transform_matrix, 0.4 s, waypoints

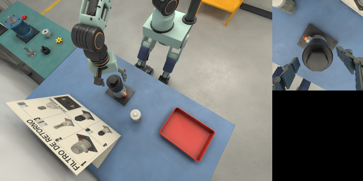R 531 -15 171, 0 0 -100, 68 -73 0, 96. Camera 673 250 721, -26 -24 -93, -52 85 -8
matrix: 0.729 0.684 0.003 0.531 0.684 -0.729 0.001 -0.015 0.003 0.001 -1.000 0.171; gripper: 0.096

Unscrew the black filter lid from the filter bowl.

matrix: 0.728 0.686 0.008 0.531 0.686 -0.728 -0.004 -0.015 0.003 0.008 -1.000 0.159
